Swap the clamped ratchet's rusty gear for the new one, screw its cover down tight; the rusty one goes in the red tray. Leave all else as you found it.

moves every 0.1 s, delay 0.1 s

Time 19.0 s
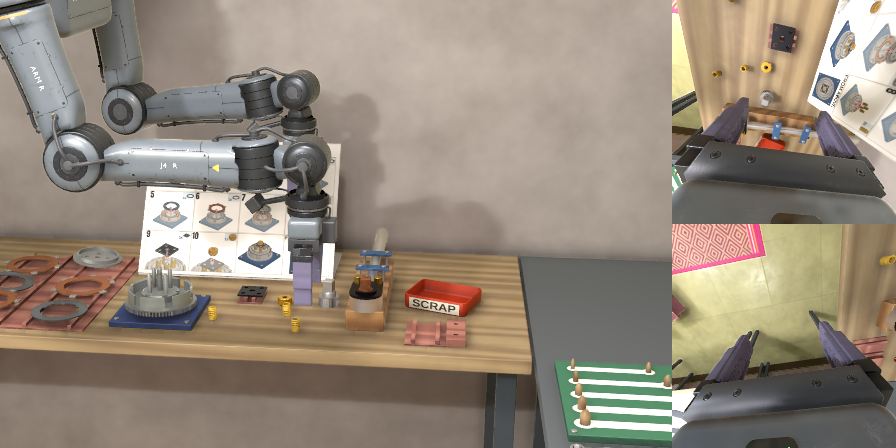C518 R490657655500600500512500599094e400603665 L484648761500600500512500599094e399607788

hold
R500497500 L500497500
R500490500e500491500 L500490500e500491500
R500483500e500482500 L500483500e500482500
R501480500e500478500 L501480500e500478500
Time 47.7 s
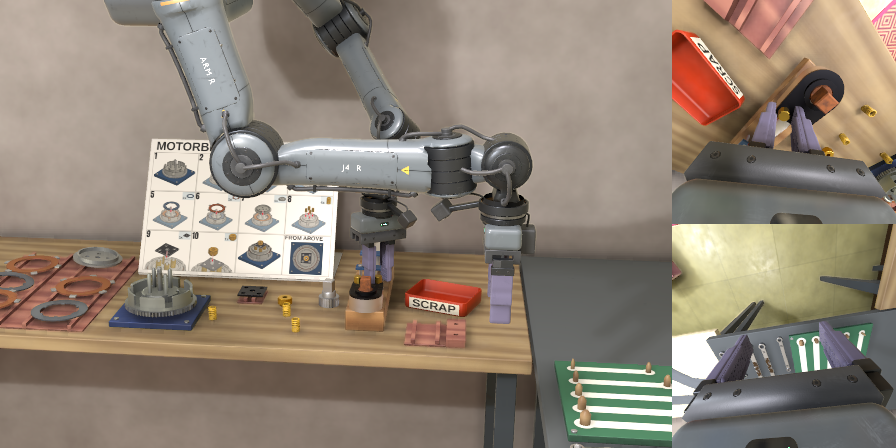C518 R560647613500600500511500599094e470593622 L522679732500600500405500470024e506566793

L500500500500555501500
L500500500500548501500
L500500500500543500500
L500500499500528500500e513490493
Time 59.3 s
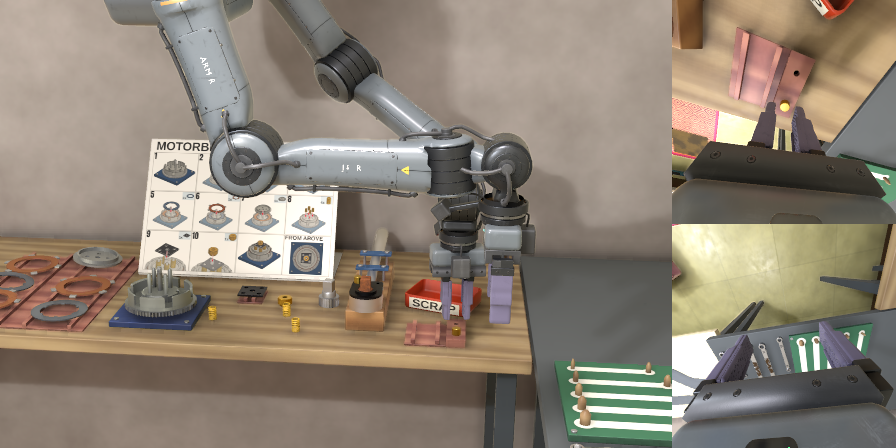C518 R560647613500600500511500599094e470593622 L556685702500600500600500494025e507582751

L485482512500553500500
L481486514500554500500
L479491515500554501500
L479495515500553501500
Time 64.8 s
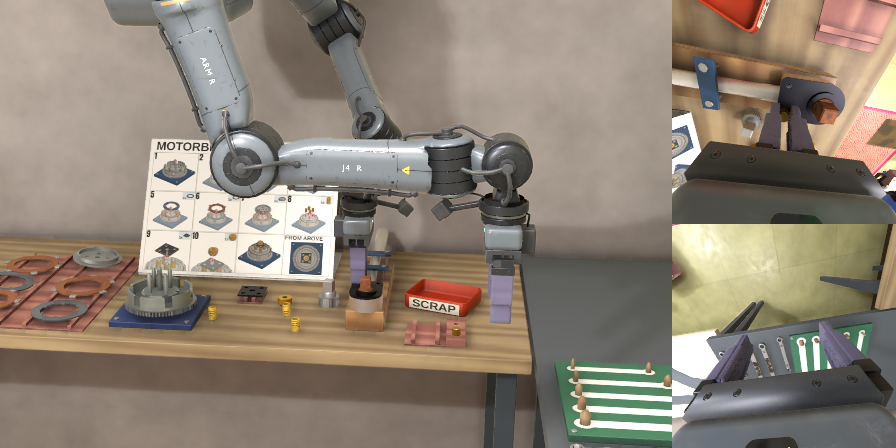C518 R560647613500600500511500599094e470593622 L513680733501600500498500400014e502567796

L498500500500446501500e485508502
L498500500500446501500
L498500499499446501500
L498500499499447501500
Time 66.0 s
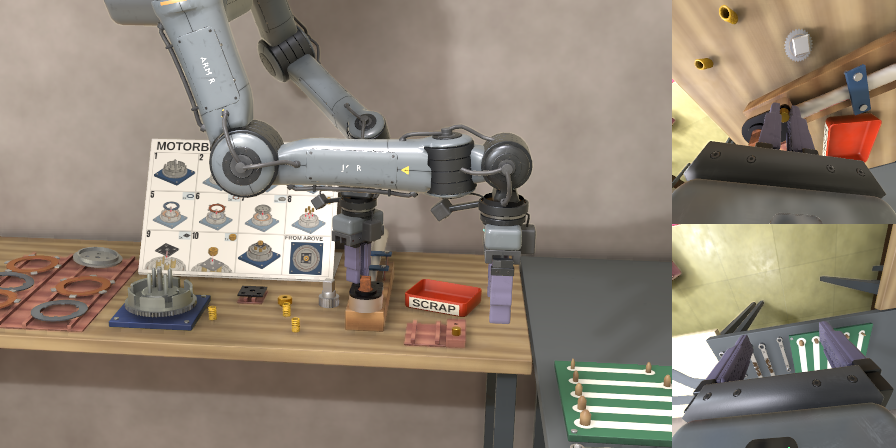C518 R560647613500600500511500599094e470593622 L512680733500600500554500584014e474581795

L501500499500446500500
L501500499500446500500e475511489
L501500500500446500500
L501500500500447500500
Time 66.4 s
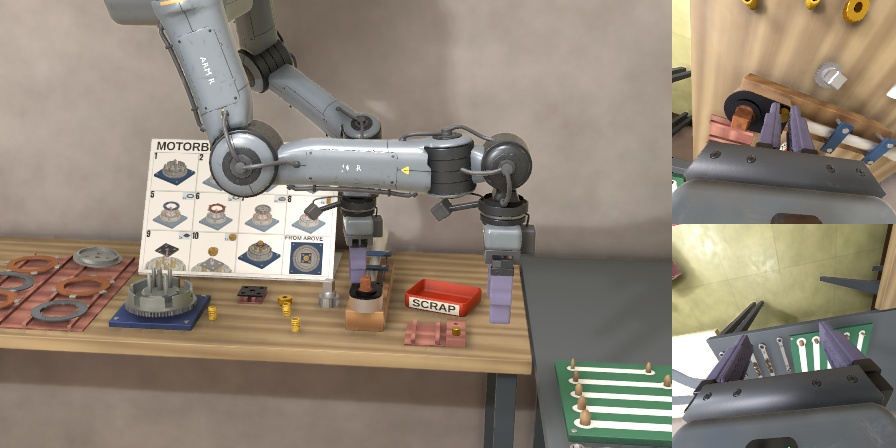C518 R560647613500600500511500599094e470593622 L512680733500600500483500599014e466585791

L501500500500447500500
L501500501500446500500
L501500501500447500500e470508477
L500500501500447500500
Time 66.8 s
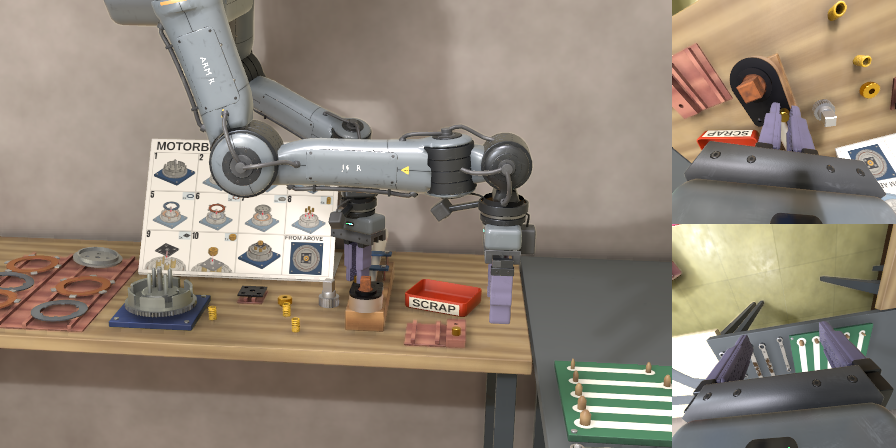C518 R560647612500600500511500599094e470593622 L512680733500600500411500545014e448590779

L501500501500447500500
L500500501500447500500e468504464
L500500501500447500500e467503458
L500500501500447500500e474501457
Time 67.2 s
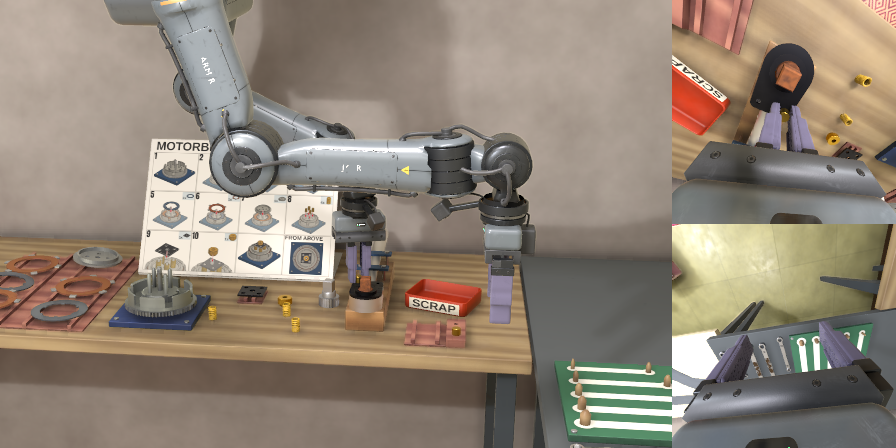C518 R560647612500600500511500599094e470593622 L513680733500600500406500465014e435592764

L499500501500447500500e482500458
L499500501500447500500e489500455
L499500501499447500500e495500453
L498500501499451500500e500499458
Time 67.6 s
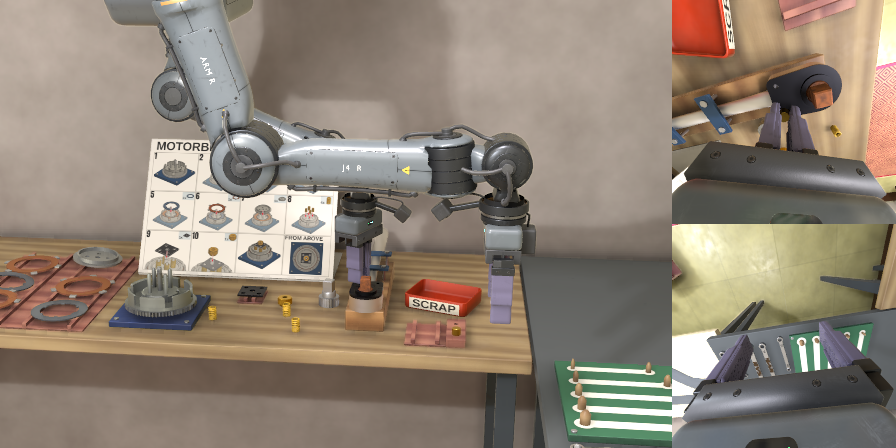C518 R560647612500600500511500599094e470593622 L513680733500600500454500411014e430592749

L498501501500470501500
L498501500500490501500
hold
hold
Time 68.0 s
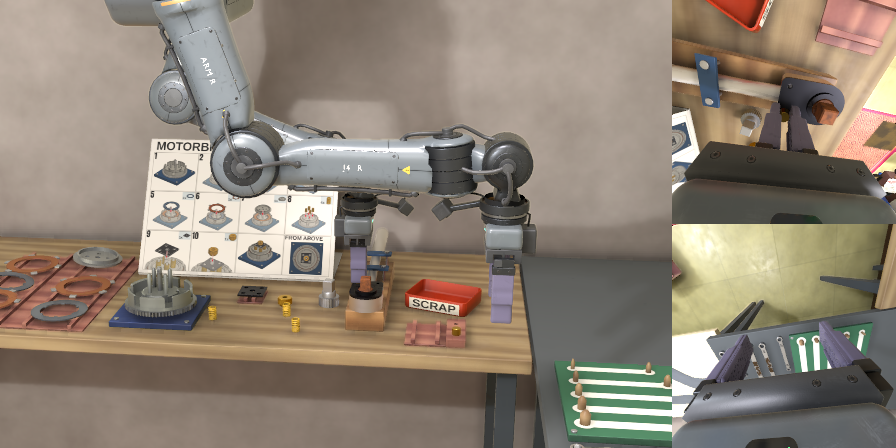C518 R561647613500600500511500599094e470594622 L513680733500600500491500400014e430592738

L498501500500502501510
hold
hold
L500500500
L503499499500505499500
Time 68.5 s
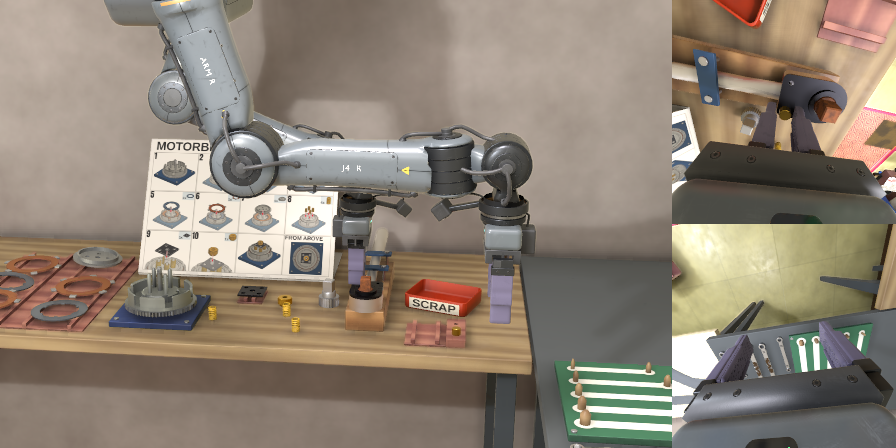C518 R560647613500600500511500599094e470594622 L512680733499600500490500401024e430592738

L502499499500525499500
L501500500500547500500
L500500501500557500500
L500499500499558500500e501499528
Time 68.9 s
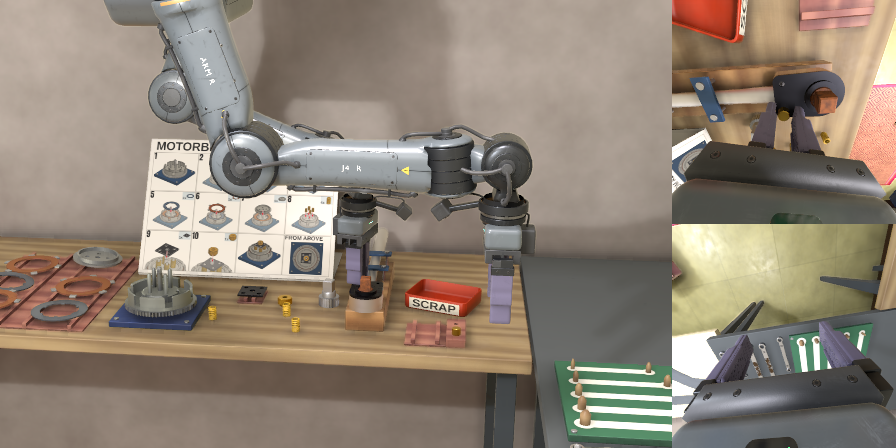C518 R560647613500600500511500599094e470594622 L513680733500600500454500411024e430592744

L500500499499558500500
L501500500500558500500
L500500499499557500500
L500500500499557500500
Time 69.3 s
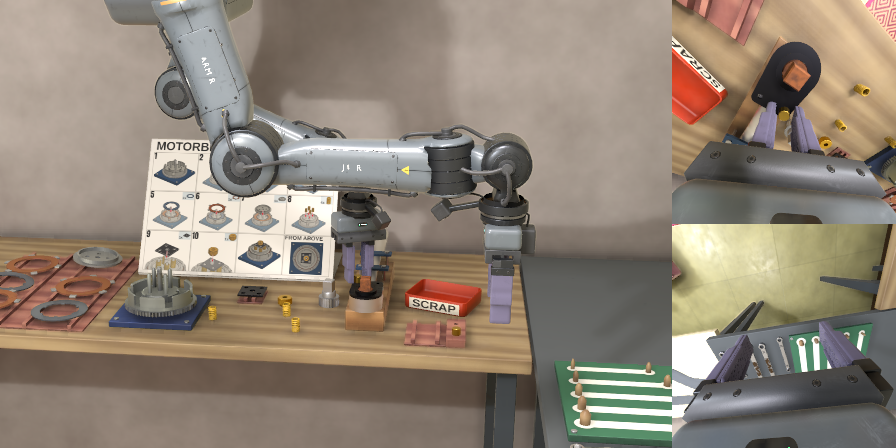C518 R560647613500600500511500599094e470593622 L513680733500600501402500482024e431592757

L500500500500557500500e515500525
L501500500500557500500
L500500500499557500500e521499526
L500500499499557500500
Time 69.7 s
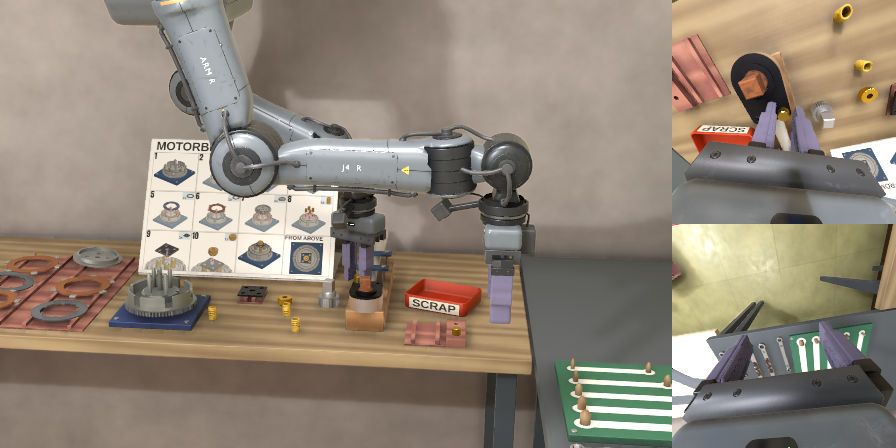C518 R560647613500600500511500599094e470593622 L513680733500600500432500573024e440592771

L500500500500558500500
L500500499500558501500
L500500500500557501500
L501500500499557500500
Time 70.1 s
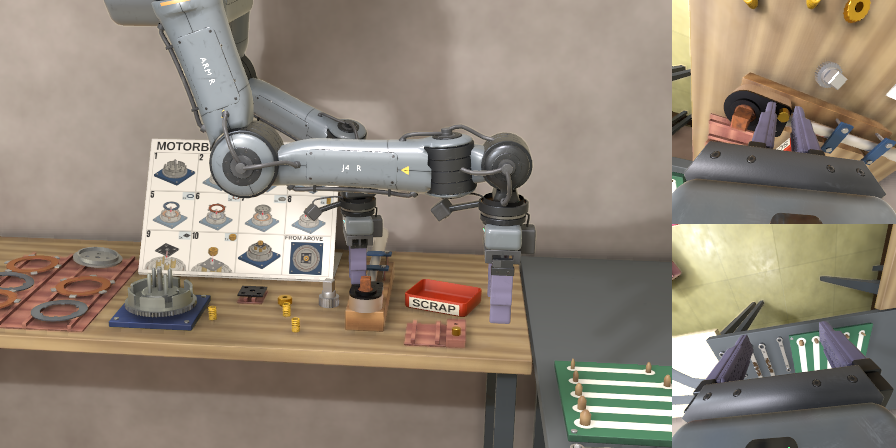C518 R560647613500600500511500599094e470594622 L512680733500600500516500599024e453589784

L501500500499557500500
L500500500500557500500
L500500499500557500500
L500500500500557500500
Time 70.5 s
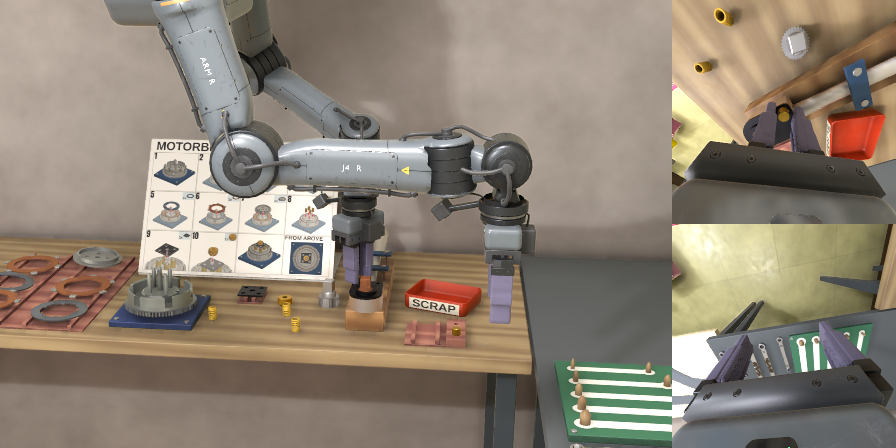C518 R560647613500600500511500599094e470593622 L512680733500600500587500550024e468584793

L500500500500557500500
L500500500500558500500
L500500499500558500500
L500499500500558500500
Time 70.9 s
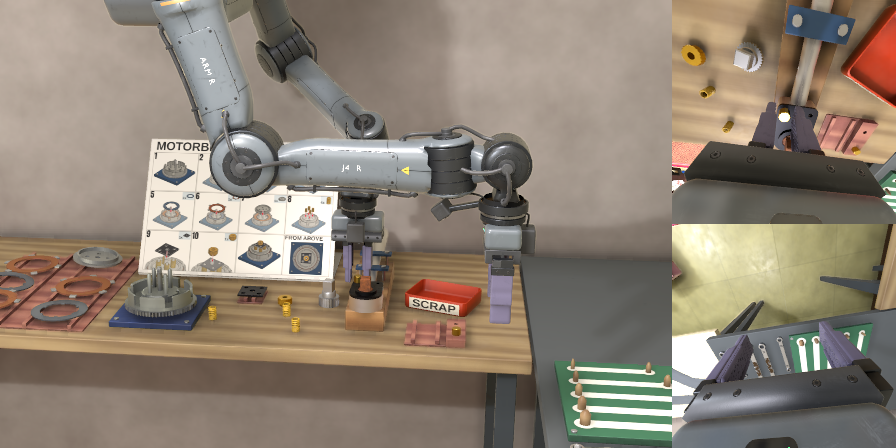C518 R560647613500600500511500599094e470593622 L512680733500600500597500474024e477579796

L500499500500558500500
L500500500500557500500
L500500499500557500500
L500500499500558500500
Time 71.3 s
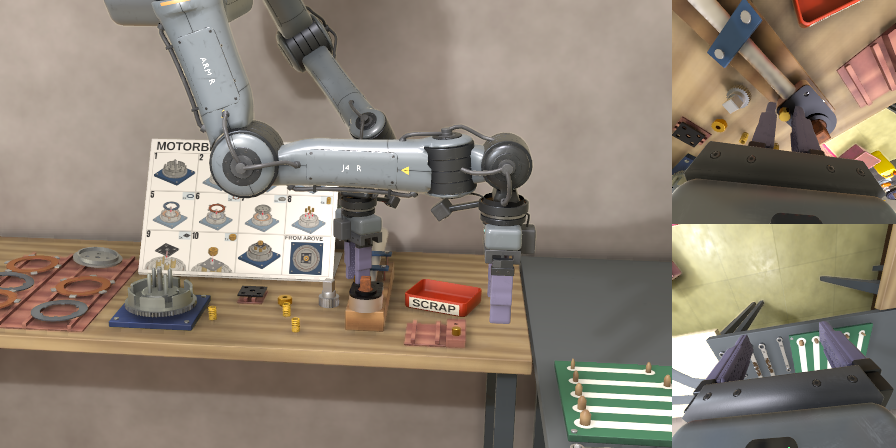C518 R560647613500600500511500599094e470593622 L512680733500600500540500409024e487574798

L500500500500558500500
L500500500500558500500
L500500500500558500500
L500500500500558500500
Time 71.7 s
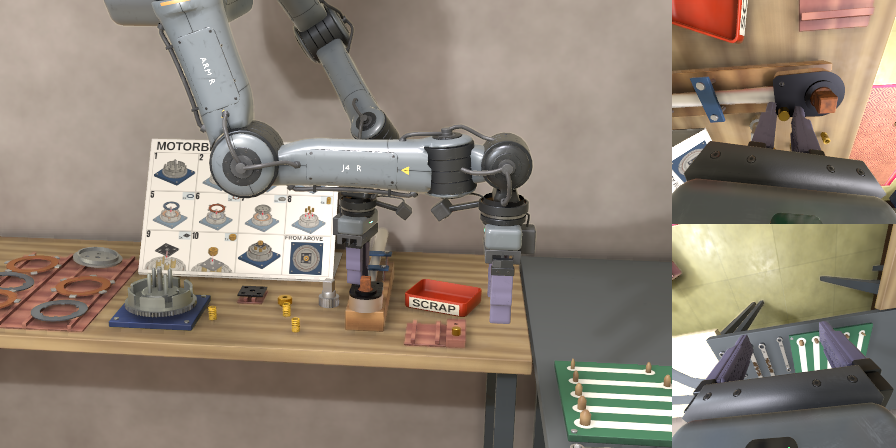C518 R560647613500600500511500599094e470593622 L512680733500600500444500417024e498569797

L500499500500558500500
L500499500500557500500
L500500500500557500500
L500500500500558500500
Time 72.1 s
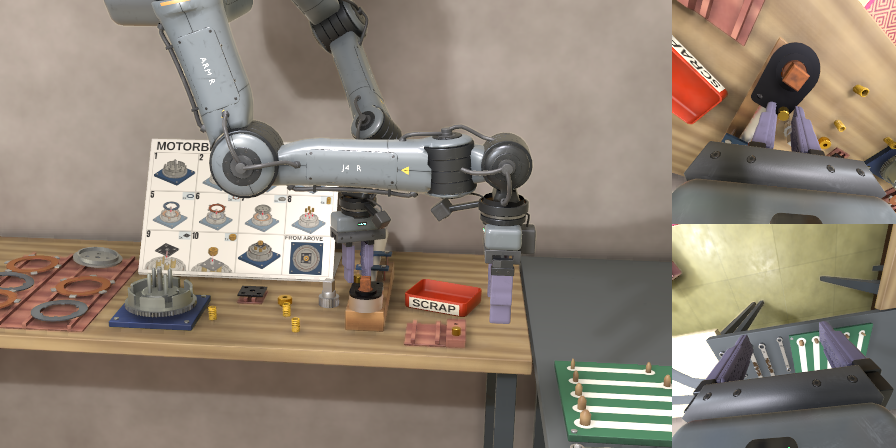C518 R560647613500600500511500599094e470593622 L512680733500600500402500481024e504565795

L500500499500558500500
L500500500500554500500
L500500500500533500500
L500500500500511501500
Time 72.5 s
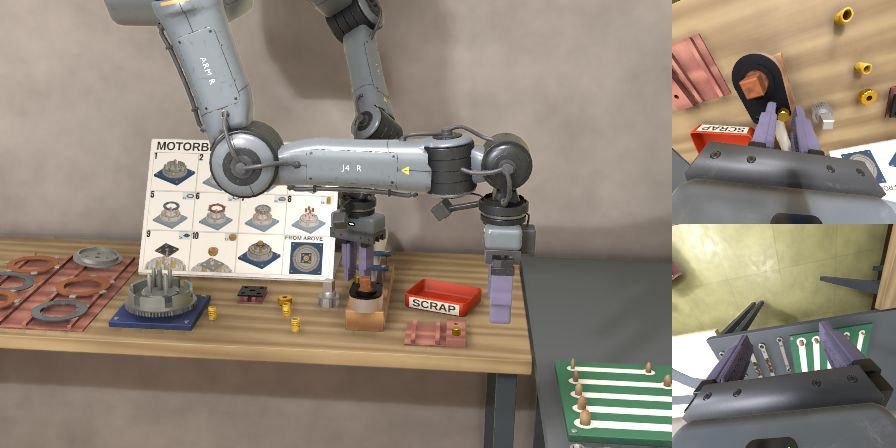C518 R560647613500600500511500599094e470593622 L512680733500600500422500563024e512561792

hold
hold
hold
hold
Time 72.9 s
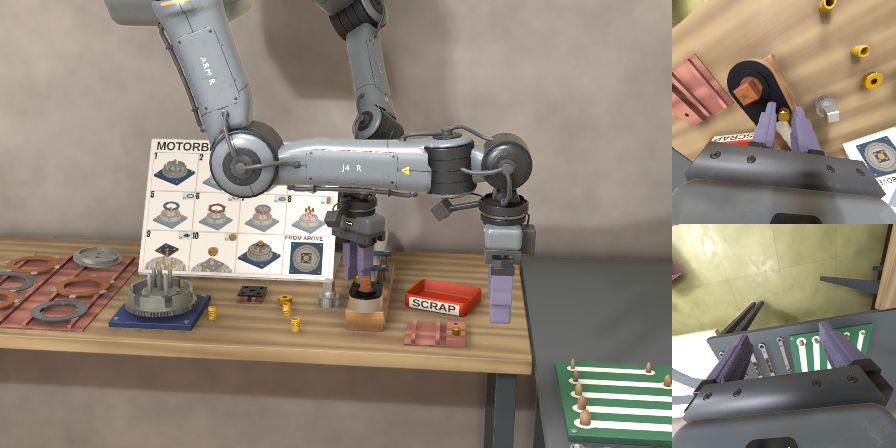C518 R560647613500600500511500599094e470593622 L512680733500600500429500570024e513560792

L500500500500500500476
hold
hold
hold
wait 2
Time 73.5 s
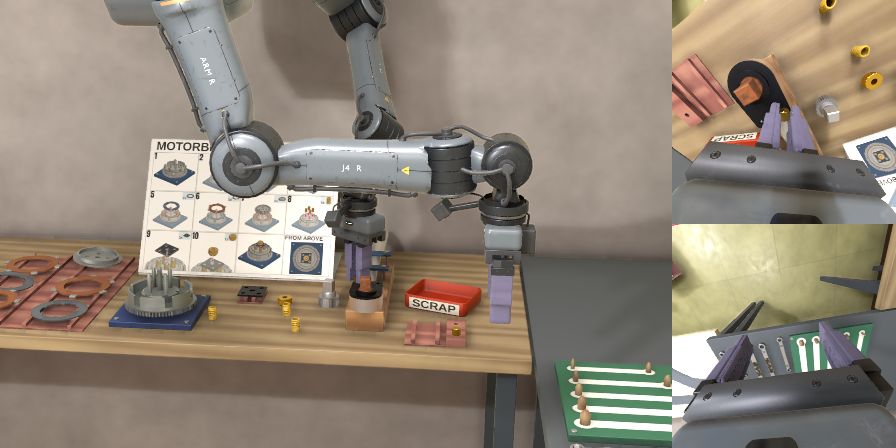C518 R560647613500600500511500599094e470593622 L513680733500600500429500570014e513560792

L499500501500488500500e503498498
L499500500500466500500
L499500500500452500500
L499500500500448500500
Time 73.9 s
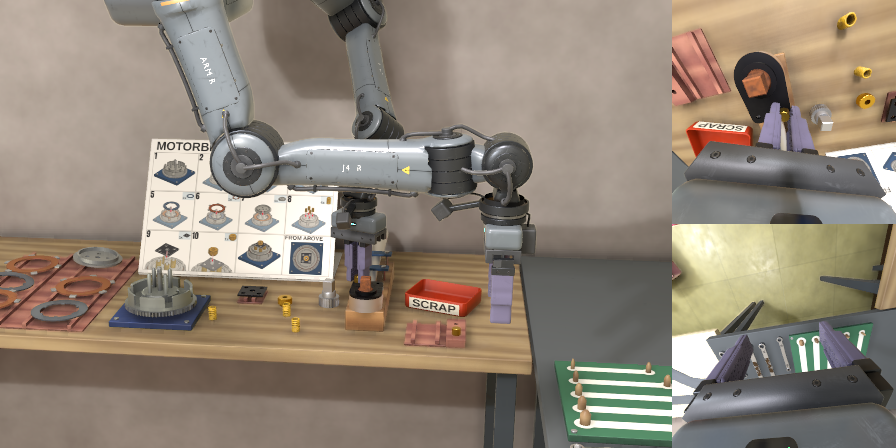C518 R560647613500600500511500599094e470593622 L513680733500600500409500542014e513560792

L499500500500448500500
L499500501500448500500
L499500501500447500500
L499500501500447501500
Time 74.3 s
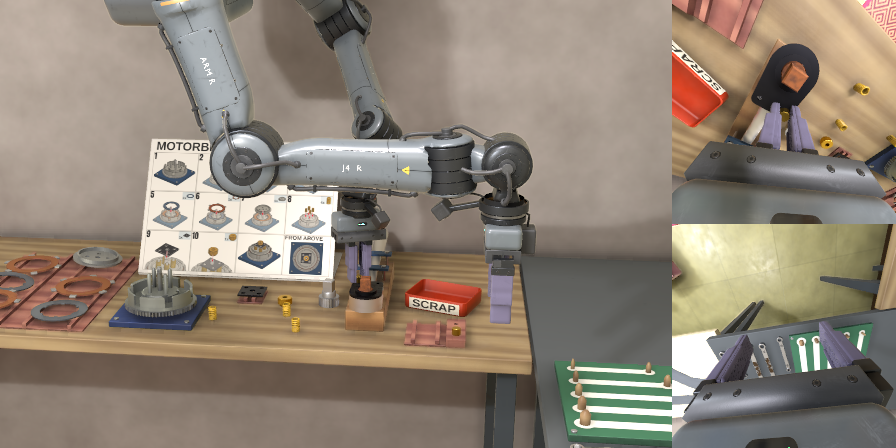C518 R560647612500600500511500599094e470593622 L513680733500600500411500454014e503566796

L499500500500448501500
L499500500500448500500
L499500500500448500500
L499500500500447501500
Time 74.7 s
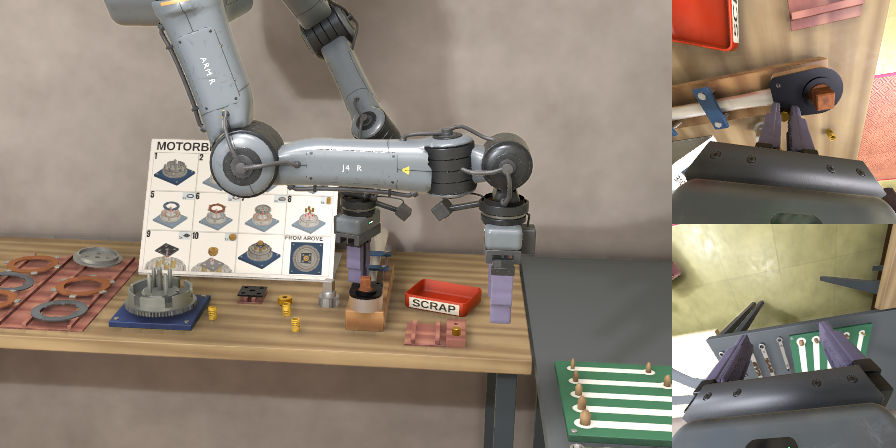C518 R560647613500600500511500599094e470593622 L513680733500600500472500404014e496570797

L499500500500447501500
L499500500500448500500
L499500500500448500500
L499500500500448501500
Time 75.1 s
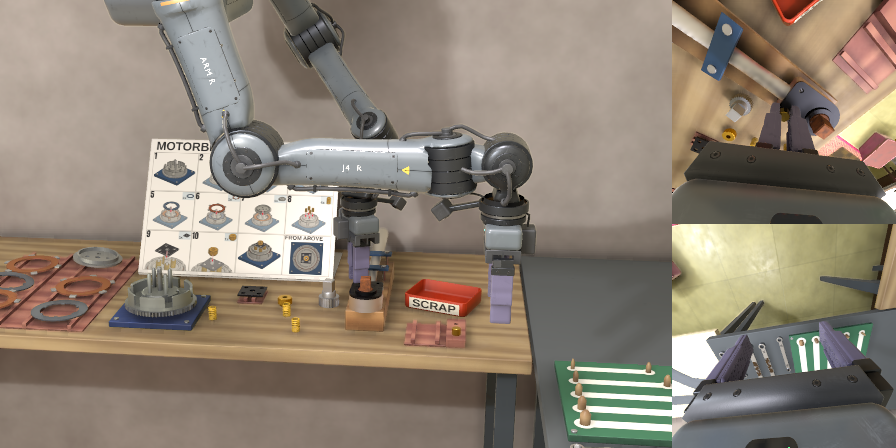C518 R560647613500600500511500599094e470593622 L513680733500600500542500409014e490573798

L499500500500448501500
L499500500500448500500
L499500499500448500500
L499500499500448500500
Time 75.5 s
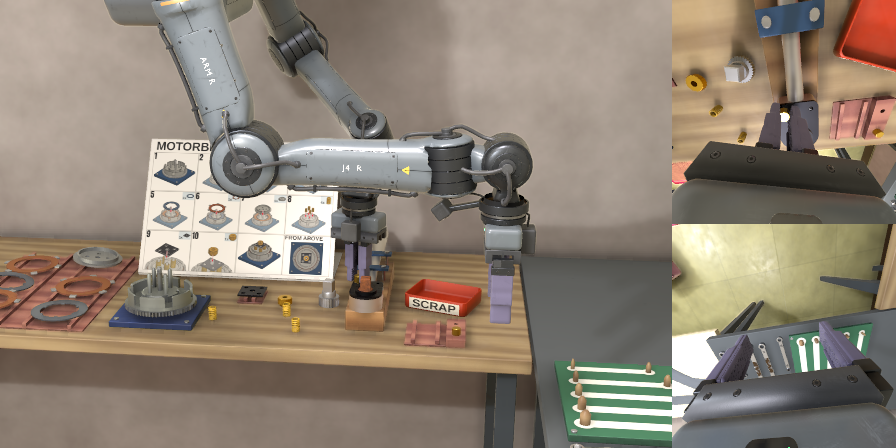C518 R560647613500600500511500599094e470593622 L513680733500600500595500467014e482577797

L499500499500447500500
L499500499500447500500
L500500499500448500500
L500500499500448500500
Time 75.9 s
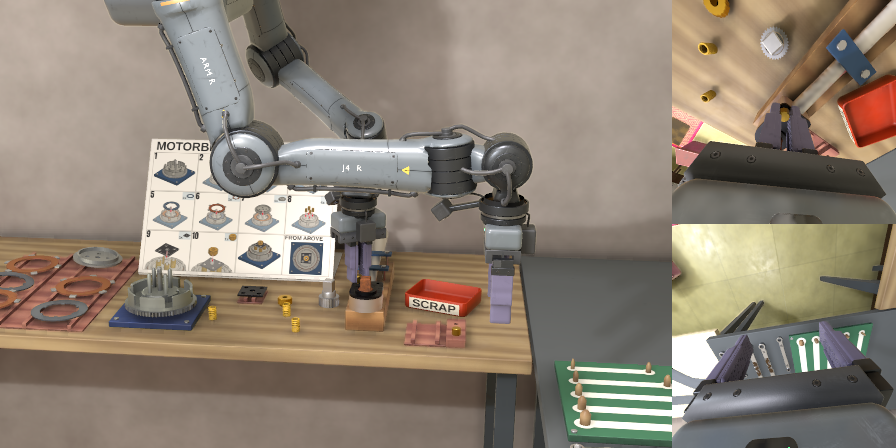C518 R560647613500600500511500599094e470593622 L512680733500600500583500555014e468584793

L500500499499448500500
L500500500499448500500
L500500500500448500500
L500500500500448500500
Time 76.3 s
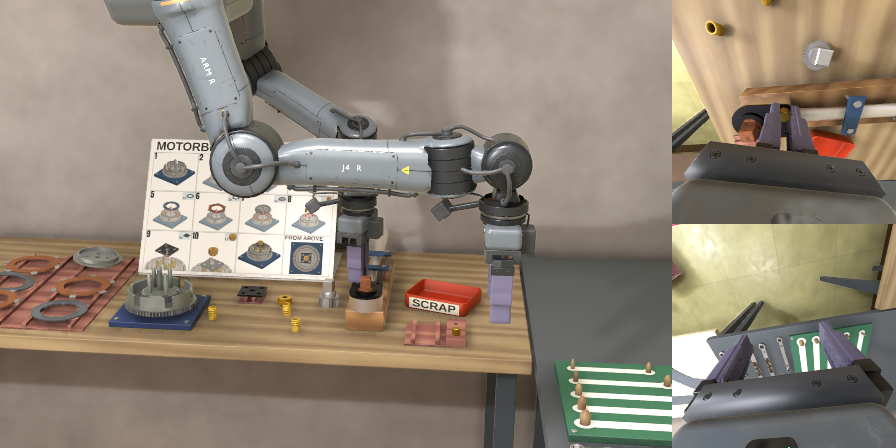C518 R560647613500600500511500599094e470593622 L512679733500600500528500596014e458587788

L500500500500447500500
L500500500500448501500
L500500500500448500500
L500500500500448500500e477503476
